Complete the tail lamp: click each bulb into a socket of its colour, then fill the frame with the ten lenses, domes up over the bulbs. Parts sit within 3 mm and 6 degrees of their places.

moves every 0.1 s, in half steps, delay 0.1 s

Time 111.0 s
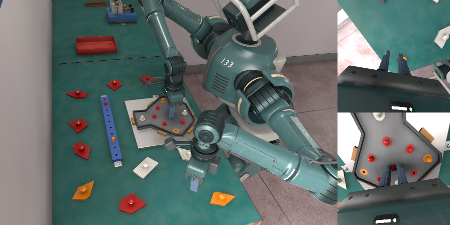C540 R515683466500600500472500596017e490591526 L531665371500600500540500592022e602628352

R494454500500500500505e510478520
R465446505500506500500e506480538
R432454512500512500500e499494552
R406472518500514500500e492510555
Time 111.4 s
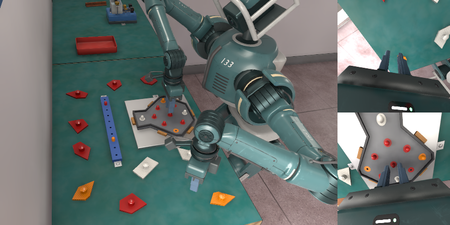C540 R510674467500600500475500597022e491588534 L531665371500600500540500592022e602627352

R396488519500514500500e486520546
R391498519500516500500e486524536
R390502520500516500500e488522529
R390502520500516500500
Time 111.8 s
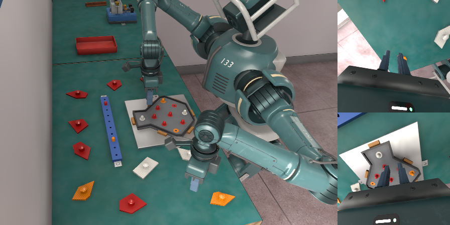C540 R491671470500600500485500599022e489592541 L531664371500600500540500592022e602628352

R390500520501516502500
R391502519501516502500
R393506518501516502500
R406518518501514502500e488526492
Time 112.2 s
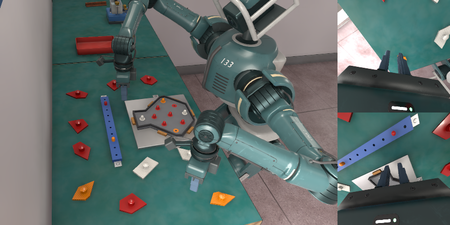C540 R464672476501600500498500600022e485599545 L531665371500600500540500592022e602627352

R426528514501510502500e489524487
R455530507500508500500e491522493
R481528501498506501500e493514494
R497518499
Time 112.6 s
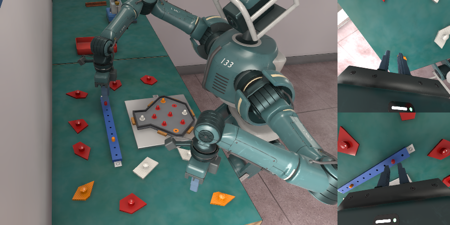C540 R450677478501600500506500600022e483604543 L531664371500600500540500592022e602628352

R502504499501500502500
hold
hold
R500500500
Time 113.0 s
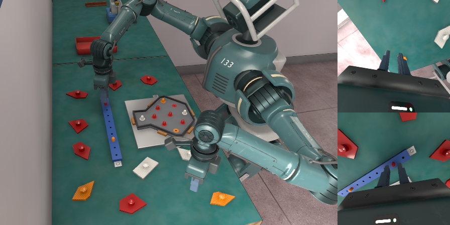C540 R450679478500600500506500600022e483604543 L531665371500600500540500592022e602628352

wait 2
R500514500
R499528498
R499530498
R500522500
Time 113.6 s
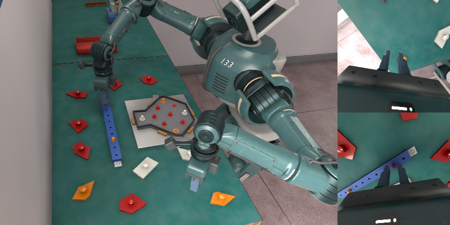C540 R450682478500600500506500600022e482606542 L531665371500600500540500592022e602628352

hold
hold
R500500500
R500500500500500500478
hold
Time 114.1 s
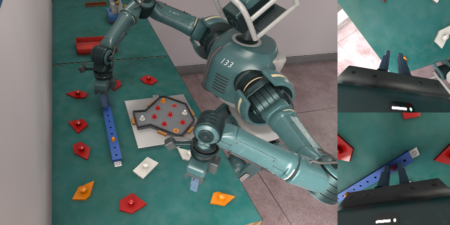C540 R450684478500600500506500600022e482606542 L531665371500600500540500592022e602628352

hold
hold
hold
hold
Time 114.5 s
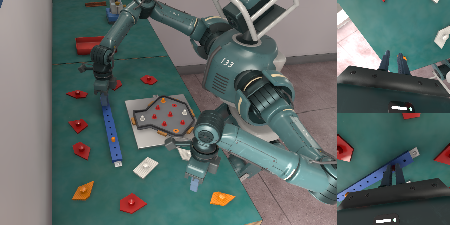C540 R450684478500600500506500600010e482606542 L531665371500600500540500592022e602628352

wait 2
R500480500
R504458500
R526444501
R553448503
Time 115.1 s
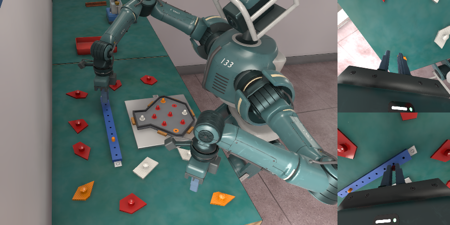C540 R453677478500600500506500600010e483603544 L531665371500600500540500592022e602628352

R578464506e520460524
R595482506e520464524
R603494505e518470519
R601498505e516474513
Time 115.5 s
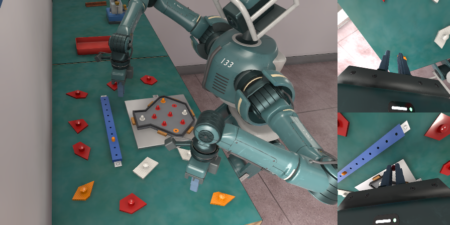C540 R472672479499600500506500600010e488595549 L531665371500600500540500592022e602628352

R601500505e516474509
R603500505e516474502
R601500505e516476496
R603500505e517474489
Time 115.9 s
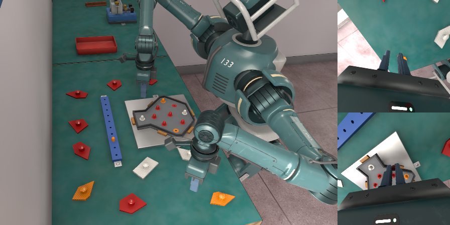C540 R494672480499600500506500600010e491589550 L531665371500600500540500592022e602627352

R601502505e516474481
R598506504e515474473
R586520505e510482466
R566532504e504492462
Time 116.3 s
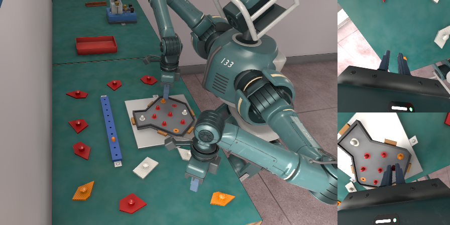C540 R514674481499600500506500600010e495583544 L531665372500600500540500592022e602627352

R537532502e500500468
R515524500
R503514501
R500504500
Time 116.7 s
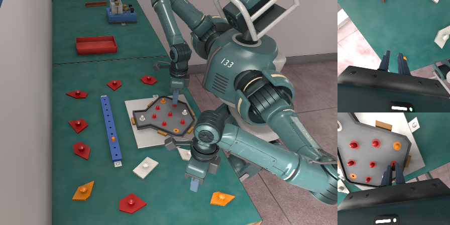C540 R520679481500600500506500600010e495583539 L531665371500600500540500592022e602628352

hold
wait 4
R500504500
R499510498
R499512498
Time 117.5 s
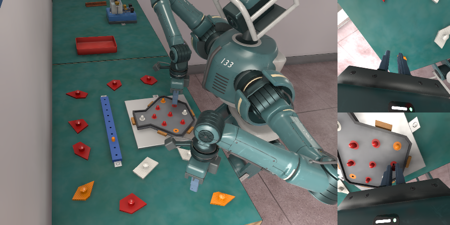C540 R519680481500600500506500600010e494584539 L531665371500600500540500592022e602628352

R498510501
R498510501
R500510500
R500514500
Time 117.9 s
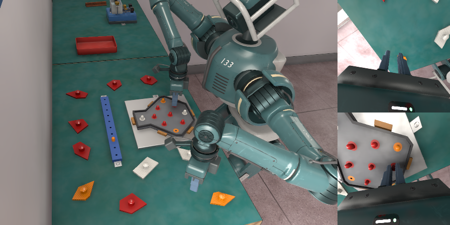C540 R519682481500600500506500600010e493585537 L531665372500600500540500592022e602628352

R500516500
R500520500
R500524500
R500524500
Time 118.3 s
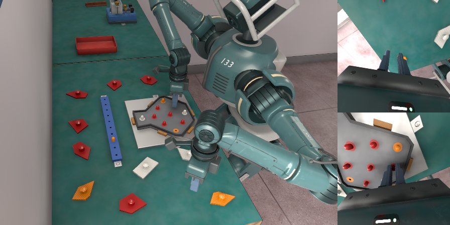C540 R519683481500600500506500600010e493585537 L531664372500600500540500592022e602627352

R500524500
hold
hold
R500514500
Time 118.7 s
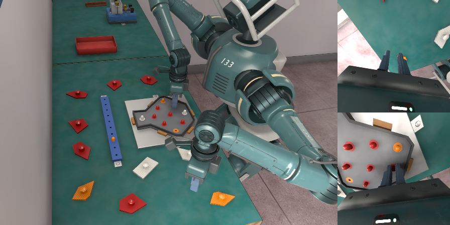C540 R519683481500600500506500600010e493585536 L531665372500600500540500592022e602628352

R500506500
R500502500
R500498500
hold
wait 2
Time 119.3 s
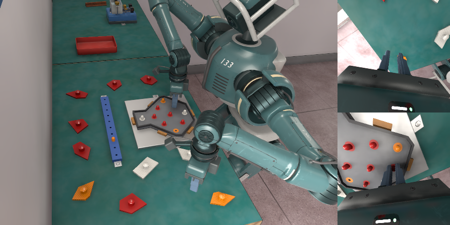C540 R519683481500600500506500600010e493586537 L531664371500600500540500592022e602628352

R500498500500500500510
R500500500500500500507
hold
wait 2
R500478500 L484502513
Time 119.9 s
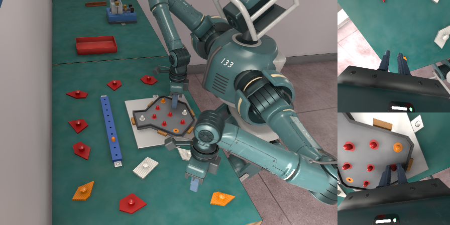C540 R519683481500600500506500600017e493586537 L531664371500600500540500592022e602627352

R497456503500500500513e514482529 L466504528
R485446523e517482560 L449506546
R471448548e516494590 L436508555e428436503
R461464571e514510613 L430508562
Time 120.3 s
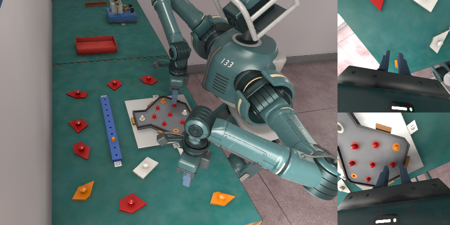C540 R517674484500600500506500600030e496583550 L523666379500600500540500592022e590617352

R453480583e519524619 L427506565
R451488588e526536621 L424508569
R449492589e531546617 L423508567
R449492589e539552611 L423508567
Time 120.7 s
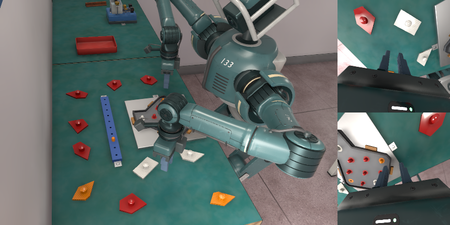C540 R507669502500600499506501600030e501590576 L507667393501600500540500592022e570606357

R447492590e542570606 L423508567
R449492589e543584597 L425508566
R447494590e544590586 L423508567
R447494590e547584570 L423508567
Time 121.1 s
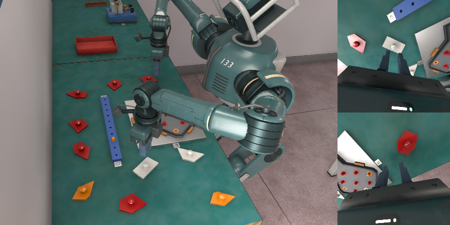C540 R497668521500600499506501600030e511607597 L491669408501600500540500592022e550601368

R445492590 L425510566
R445492590 L425512566
R447492590 L427516565
R450492582 L438526555
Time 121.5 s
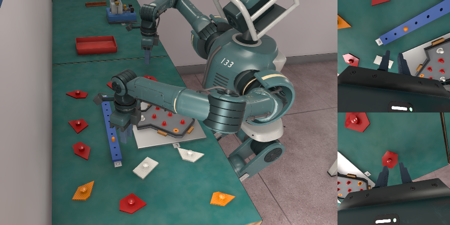C540 R486666541500600499506501600030e522622608 L475672422501600500540500592022e533603381

R457492571 L451536541
R467494552 L470534522
R476496537 L488526509
R488498520 L498514501
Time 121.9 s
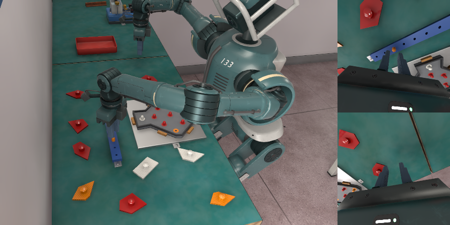C540 R478665554500600500506500600030e526627610 L466678430501600500540500592022e526607388

hold
hold
hold
hold
hold
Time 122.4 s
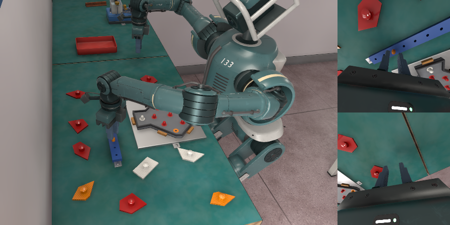C540 R477665556500600500507500600030e526627610 L466680430500600500540500592022e526607388

hold
L500514500
L500526500
L500528500
L500520500
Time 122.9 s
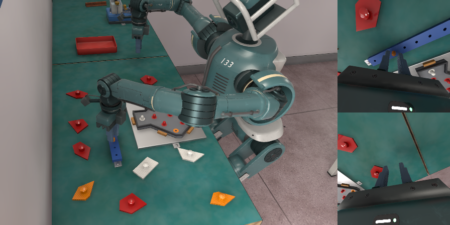C540 R477665556500600500507500600030e526627610 L466684430500600500540500592022e525609388

L500510500
hold
hold
L500502500500500500478
hold
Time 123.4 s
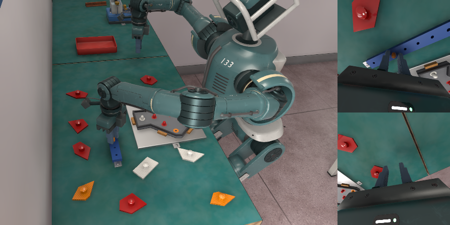C540 R477665556500600500507500600030e526627610 L466685430500600500540500592022e525610388

hold
hold
hold
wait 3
L500478500
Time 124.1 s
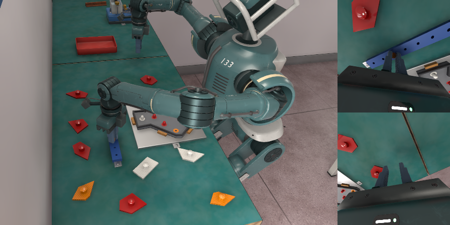C540 R477665556500600500507500600030e526627610 L466685430500600500540500592010e525610388

L504456500
L526444507
L551448514e529456486
L575462522
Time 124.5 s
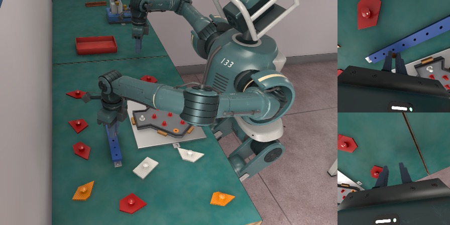C540 R477665556500600500507500600030e526627610 L470676431500600500540500592010e529603386

L590482527
L597496528
L597500528
L597500528
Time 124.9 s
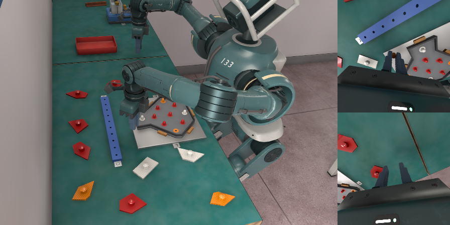C540 R477665556500600500507500600030e526627610 L486673436500600500540500592010e535598381

L597500528e529476491
L597504528
L595508527
L582520524
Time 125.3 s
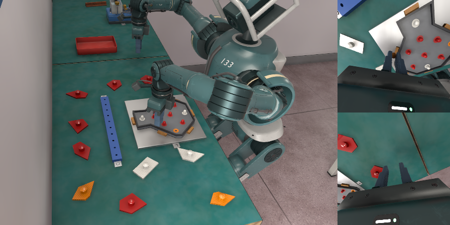C540 R477665556500600500507500600030e526627610 L510673442500600500540500592010e543593378

L564532520500500500500
L535534512
L515526505
L503514501
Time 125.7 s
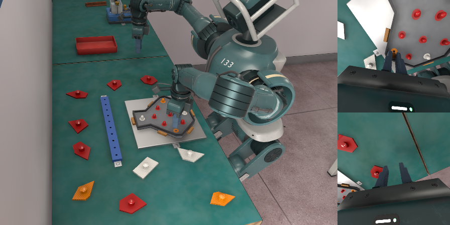C540 R477665556500600500507500600030e526627610 L521678446500600500540500592010e541593379

hold
hold
hold
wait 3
L500504500499500498500
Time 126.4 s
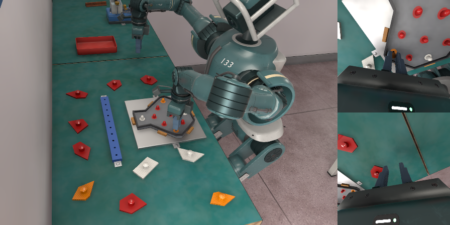C540 R477665556500600500507500600030e526627610 L521680446500600500540500592010e541594380

L499508498500500496500
L499510498
L500510500
L500510500
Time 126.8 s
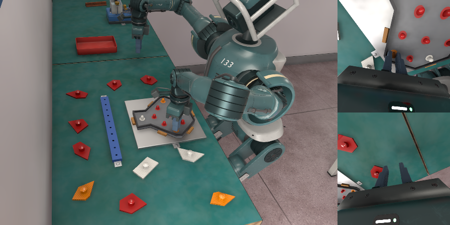C540 R477665556500600500507500600030e526627610 L521682446502600500540499592010e540595379

L500512500
L500514500e496498506
L500516500
L500522500
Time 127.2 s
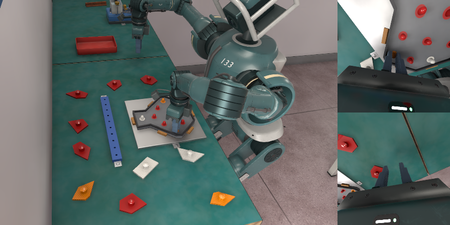C540 R477665556500600500507500600030e526627610 L521683446502600500540499592010e539595380

L500526500
L500526500
hold
hold
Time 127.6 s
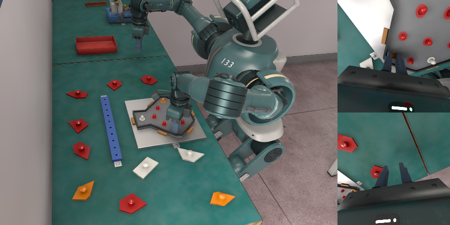C540 R477665556500600500507500600030e526627610 L521684446501600500540499592011e539595381

hold
L500514500
L500506500
L500502500
L500498500
hold
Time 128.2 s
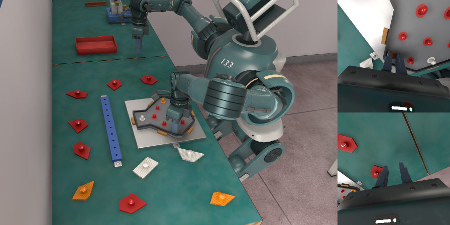C540 R477665556500600500507500600030e526627610 L521684446502600500540499592010e539595380

L500496500
hold
L500498500
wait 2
L500500500500500500510
L500500500500500500507
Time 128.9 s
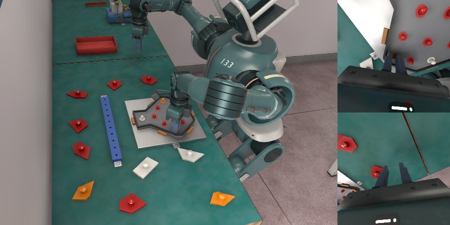C540 R477665556500600500507500600030e526627610 L521684446502600500540499592014e539595380

hold
hold
L500502500
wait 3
L500476500
L502454495500500500512
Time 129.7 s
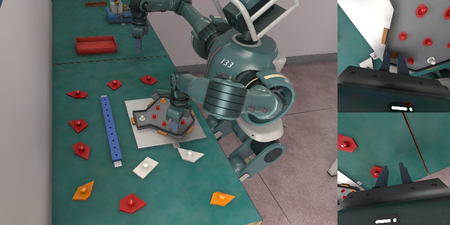C540 R477665556500600500507500600030e526627610 L521684446502600500540499592017e540595380

R500500500 L514446471499494496500
L529454441496488491500
L539472418495486487500
L543496408495486487500e582520440
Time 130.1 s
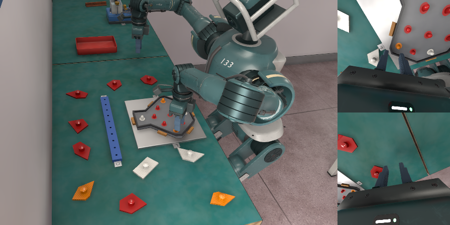C540 R477665556500600500507500600030e526627610 L525673437506600499535499594029e553594370

L541520417496486489500
L533536436496486489500
L518538463494490491500
L505528485
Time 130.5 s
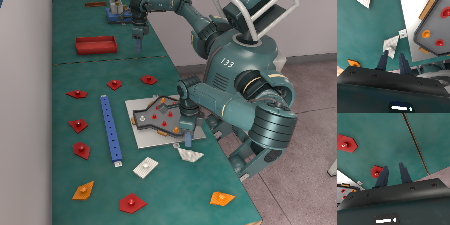C540 R477665556500600500507500600030e526627610 L532676422513599497526499597029e563599362

L501516497
L500506500499500498500
hold
hold
